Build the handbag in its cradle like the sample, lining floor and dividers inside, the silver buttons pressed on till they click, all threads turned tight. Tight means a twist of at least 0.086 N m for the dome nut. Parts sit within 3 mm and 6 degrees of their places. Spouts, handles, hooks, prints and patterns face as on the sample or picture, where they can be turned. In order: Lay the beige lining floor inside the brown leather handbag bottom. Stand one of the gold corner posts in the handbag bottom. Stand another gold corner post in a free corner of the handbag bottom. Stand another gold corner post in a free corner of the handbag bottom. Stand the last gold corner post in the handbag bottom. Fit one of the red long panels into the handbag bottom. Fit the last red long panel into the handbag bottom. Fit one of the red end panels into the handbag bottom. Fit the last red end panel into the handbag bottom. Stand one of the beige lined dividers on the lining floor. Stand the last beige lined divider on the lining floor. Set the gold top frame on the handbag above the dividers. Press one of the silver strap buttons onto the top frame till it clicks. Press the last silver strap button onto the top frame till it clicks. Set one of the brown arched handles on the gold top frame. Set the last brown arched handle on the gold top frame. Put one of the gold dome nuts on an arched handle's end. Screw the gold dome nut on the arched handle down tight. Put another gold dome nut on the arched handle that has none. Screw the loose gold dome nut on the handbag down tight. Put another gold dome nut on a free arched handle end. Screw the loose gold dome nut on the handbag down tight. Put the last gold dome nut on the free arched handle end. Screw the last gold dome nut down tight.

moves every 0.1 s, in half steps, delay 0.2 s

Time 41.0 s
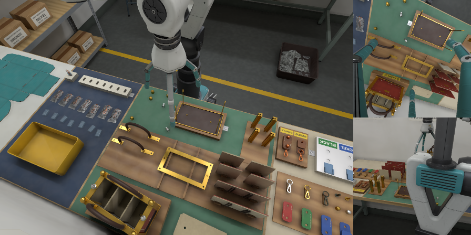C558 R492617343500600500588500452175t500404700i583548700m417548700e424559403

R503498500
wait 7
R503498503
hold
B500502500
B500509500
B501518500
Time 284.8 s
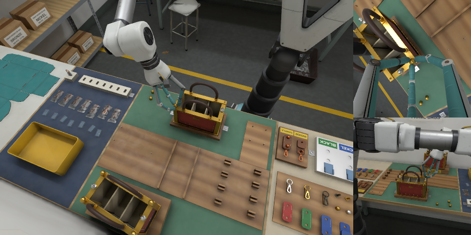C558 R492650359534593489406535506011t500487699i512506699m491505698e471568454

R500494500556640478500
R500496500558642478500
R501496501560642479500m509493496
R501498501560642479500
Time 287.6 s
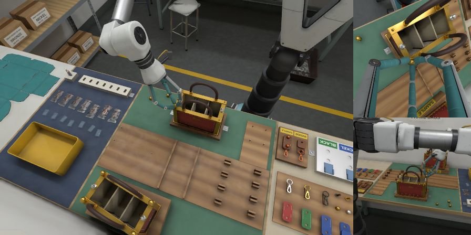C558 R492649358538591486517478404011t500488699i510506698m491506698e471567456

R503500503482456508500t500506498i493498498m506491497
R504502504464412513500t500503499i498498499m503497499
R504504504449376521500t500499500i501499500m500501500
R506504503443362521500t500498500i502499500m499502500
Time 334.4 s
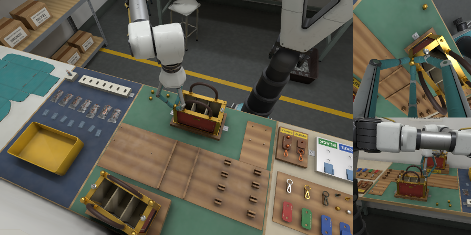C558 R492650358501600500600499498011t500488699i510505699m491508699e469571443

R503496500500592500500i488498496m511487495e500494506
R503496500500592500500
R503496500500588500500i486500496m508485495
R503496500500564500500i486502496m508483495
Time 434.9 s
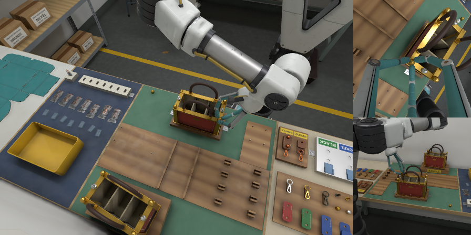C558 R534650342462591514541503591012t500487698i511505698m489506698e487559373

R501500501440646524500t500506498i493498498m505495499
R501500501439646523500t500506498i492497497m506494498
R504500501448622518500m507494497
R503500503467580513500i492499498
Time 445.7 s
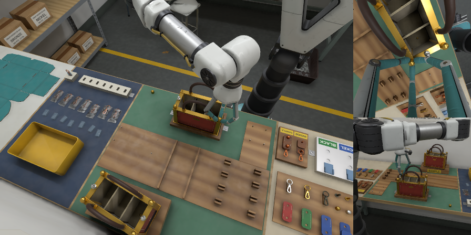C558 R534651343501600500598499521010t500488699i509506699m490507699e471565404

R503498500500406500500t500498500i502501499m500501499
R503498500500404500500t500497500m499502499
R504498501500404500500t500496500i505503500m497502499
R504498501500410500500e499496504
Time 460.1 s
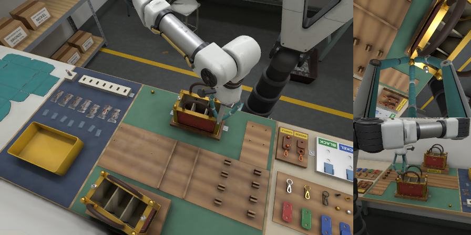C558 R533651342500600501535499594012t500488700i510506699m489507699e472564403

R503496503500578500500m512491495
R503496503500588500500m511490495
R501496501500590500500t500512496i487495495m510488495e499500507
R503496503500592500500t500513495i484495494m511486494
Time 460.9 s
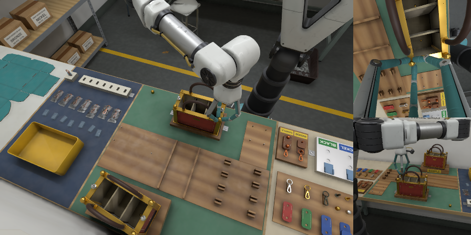C558 R533651343501600500592499540009t500489699i509502698m493511699e471565404

Rt500513496i483502495m510479493
Rt500514495i481501494m511478492
Ri481502494m511477492
Ri481503494
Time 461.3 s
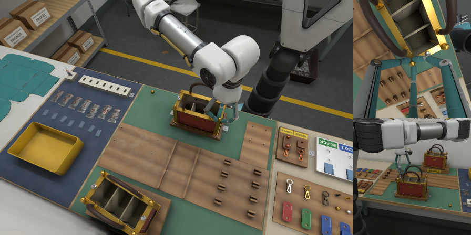C558 R533651342501600500598499520009t500490699i510501699m491510699e471565404

hold
hold
R503494500i481504494
hold
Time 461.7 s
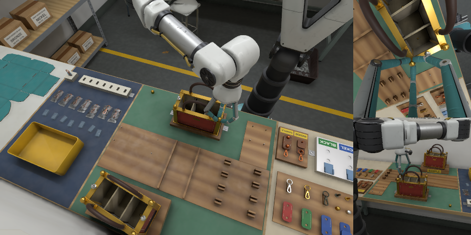C558 R533651343501600500598499520009t500490699i509502699m490509700e471565404

hold
R506494500501464501500t500507498i491501497m507490496
R506494500500428500500t500499500i500499500m501500500e499492504
R506494500500396500500i501500500m499500500
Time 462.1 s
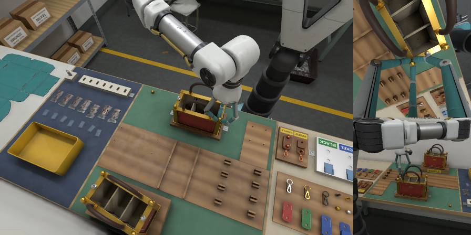C558 R533651343501600500597499523010t500490699i510502699m490509700e471565404

R504496501499392501500t500499500i501501500m499501500
R503498503499418501500t500499499i501501499m498501499
R501498501t500498499i501501499m498501499
Rt500495500i504504500m496501500
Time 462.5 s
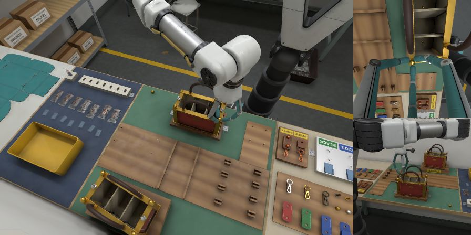C558 R533650342500600500575500566015t500487700i512503699m488509700e471564404

Rt500495500i504505501
Rm498500500
Rt500499500
Ri500501500m499499500
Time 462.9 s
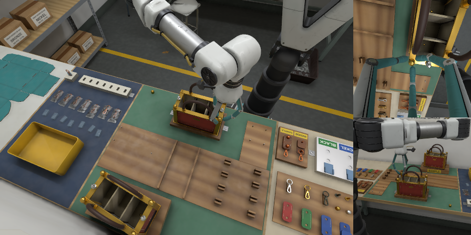C558 R533650342500600500566500575025t500481699i516509699m484510699e471564404

Ri500501500
R504500501
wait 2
R503480500500498500500
R501458501500494500500
R501426501500486500500
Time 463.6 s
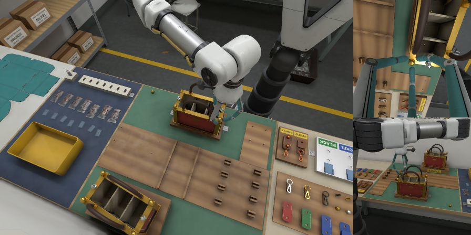C558 R533650343500600500566500575025t500481699i516509699m484509699e471564404

R500400503500478500500t500499500i501501500m499501500
R489384512500468500500
R471382525500460500500
R443408548501454501500e484464591
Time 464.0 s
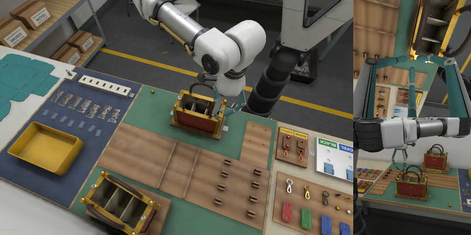C558 R533639343500600500560500580026t500480699i517510699m483510700e471561405

R418442569501454501500
R400480582501456501500
R394506590500460500500
R389520591500462500500
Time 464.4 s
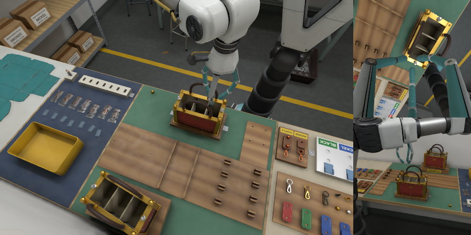C558 R524625350500600500539500592027t500480699i517510699m483510700e469555416

R389526591500462500500
R389528591501462501500
R389530591501462501500
R391534590501462501500
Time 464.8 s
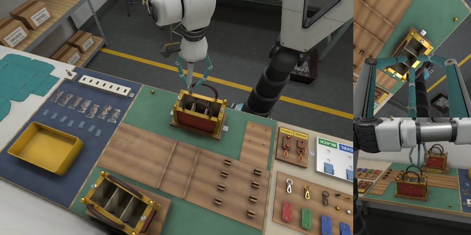C558 R503629366501600500515500599027t500480699i517510699m483510700e469560448

R392540588500462503500
R396554584500460503500
R404570578500460503500
R414590570501460501500
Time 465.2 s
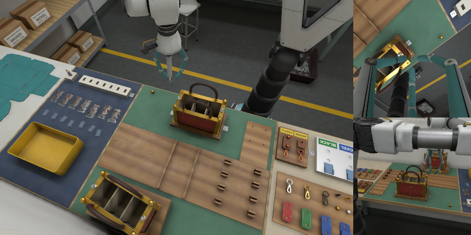C558 R486636380500600500495500600027t500480699i517510699m483510700e475564468

R425606561500460500500
R433616555500462500500e523512540
R440622551499462501500
R447618546500464503500
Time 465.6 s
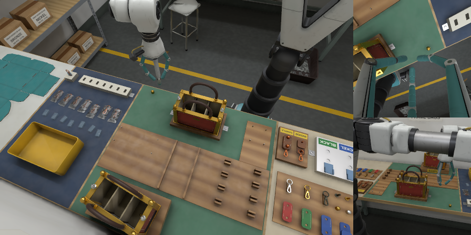C558 R472652390501600500473500596027t500480699i517510699m483510700e480565478

R451610542500468503500
R460590534499474501500
R470570527499480501500
R484542518
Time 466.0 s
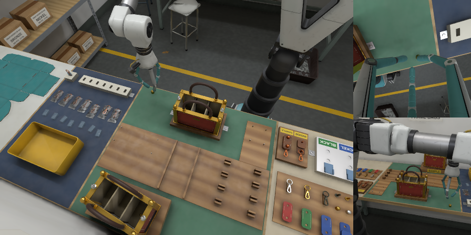C558 R464668397500600501457500590027t500480699i517510699m483510700e481566479

R493518507499492501500
R500504503
hold
hold
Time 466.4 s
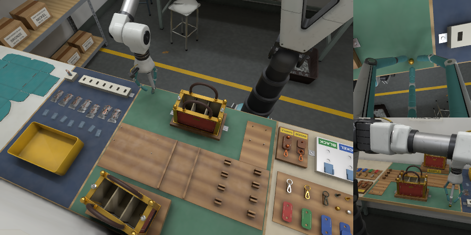C558 R461676399500600500451500587027t500480699i517510699m483510700e481566479

hold
hold
hold
R504496498
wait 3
R509508508
R515520514
R513530515
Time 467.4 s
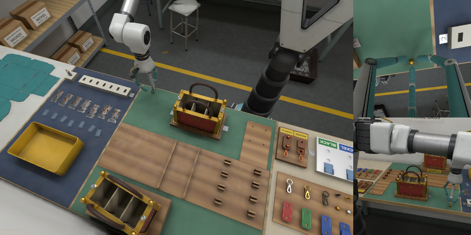C558 R461676399500600500450500587027t500480699i517510699m483510700e481566479

R510532509
R504524504
hold
hold
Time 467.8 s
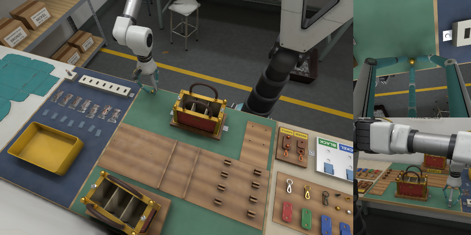C558 R463680401500600500450500587027t500480699i517510699m483510700e481566479

Rt500502500i498499500m502498500
Rt500508500i496497500m504497500
Rt500505500m504497500
Rt500504500i496497500m505498500
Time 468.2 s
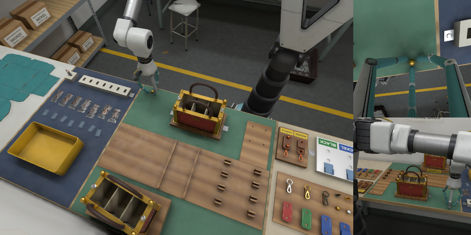C558 R463681401500600500450500587025t500481699i516510699m484509700e480567478

Rt500504500i496498500m505498500
Rt500501500i499499500m502499500
Rt500504498i494497497m506496497
Rt500507497i489494495m510494495
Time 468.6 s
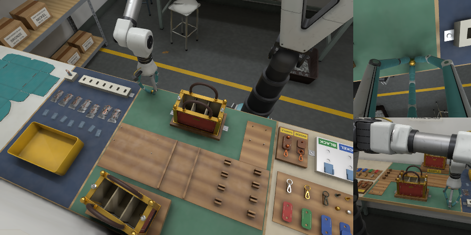C558 R463681401500600500450500587013t500488700i512507700m489507700e480567478

Ri490495496
Ri492496497
hold
hold
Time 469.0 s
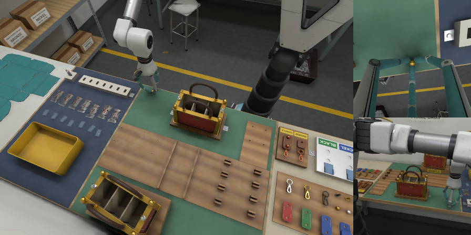C558 R463681401500600500450500587011t500488699i510506698m490506699e480567478

R506482500500492500500
R508464497500480500500
R521440489500460500500
R533424482500442500500
R550414472500426500500
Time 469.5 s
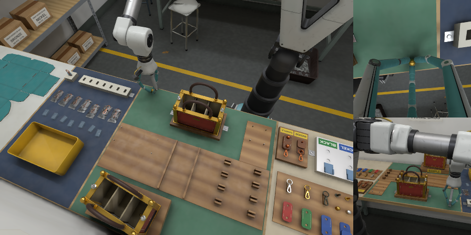C558 R464678401500600500443500582011t500488699i510506698m490506699e481566479

R559410465500416500500
R570410459500410500500
R574410454500410500500
R577410454500410500500
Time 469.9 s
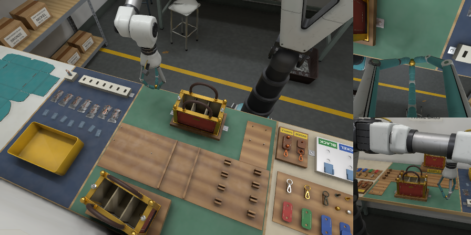C558 R470666396500600499417500556011t500488699i510506698m490506699e482565481

R577412454500410500500
R579412455501410499500
R577414454501408499500
R576420456500410500500
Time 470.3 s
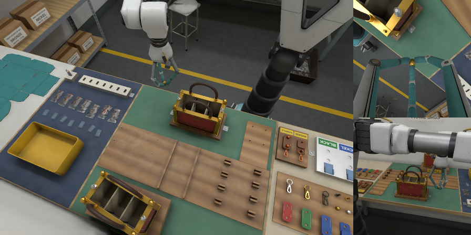C558 R484650388500600499400500503011t500488699i510506698m490506699e479565476

R570434459500410500500
R562456465500410500500
R554480471500410500500
R540510477500414500500
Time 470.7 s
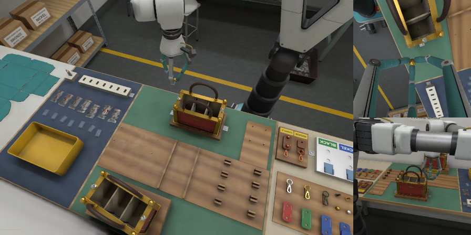C558 R495639381500600499411500454011t500488699i510506698m490506699e475565468

R529534486500422500500
R517544494500438500500
R510542498500454500500
R504528498
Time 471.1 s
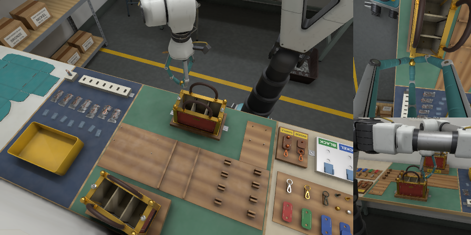C558 R499642378500600500436500423011t500488699i510506698m490506699e473566463

R503514500500488500500
hold
hold
hold
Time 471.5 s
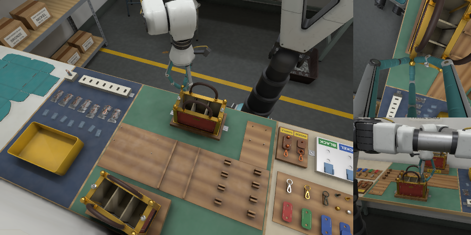C558 R500646378500600500449500414011t500488699i510506698m490506699e473567462

hold
R503502500
R503506500
R503510500
R503510500
R503512500
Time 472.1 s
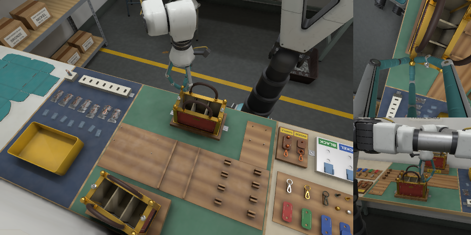C558 R500648378500600500449500414011t500488699i510506698m490506699e473567462

R503510500
R504508501
hold
hold
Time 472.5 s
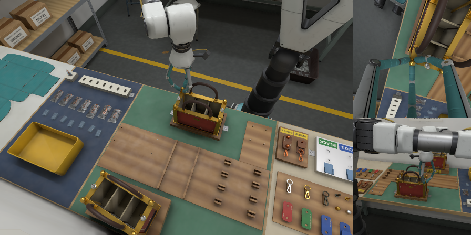C558 R500649378500600500449500414011t500488699i510506698m490506699e473568462

Ri491497498m509494497
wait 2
R501496501500542497500
R499496501500584492500
R496496502500612479500
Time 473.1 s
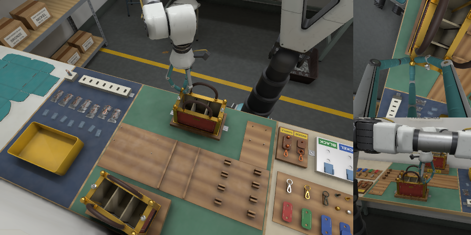C558 R500650378500600500449500414011t500489698i510506699m489506699e473568462

R493496505500618467500
R490496505501616457500
R489496506504614452500
R489496506509612449500i490496496m508493497
